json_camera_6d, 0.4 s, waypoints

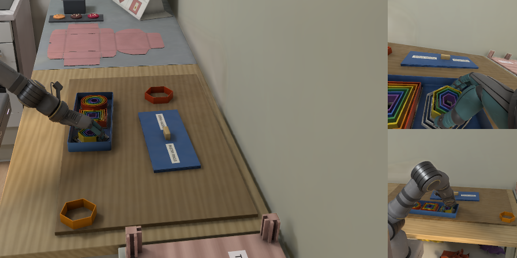R -307 12 1483, 18 51 84, 92 22 -34, 61, tips 13 0 104, 18 73 105, 3 74 105. Base. Camera 1661, 3 -87 -50
{"arm": {"position": [-0.307, 0.012, 1.483], "rotation": [0.358, -0.830, 0.427, 0.915, 0.223, -0.335], "gripper": 0.061, "thumb": [0.013, 0.000, 0.104], "index": [0.018, 0.073, 0.105], "middle": [0.003, 0.074, 0.105]}, "base": [0.000, 0.000, 0.000]}

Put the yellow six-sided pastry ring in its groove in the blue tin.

{"arm": {"position": [-0.307, 0.006, 1.480], "rotation": [0.358, -0.831, 0.426, 0.915, 0.223, -0.335], "gripper": 0.074, "thumb": [0.013, -0.008, 0.104], "index": [0.018, 0.085, 0.105], "middle": [0.003, 0.084, 0.105]}, "base": [0.000, 0.000, 0.000]}
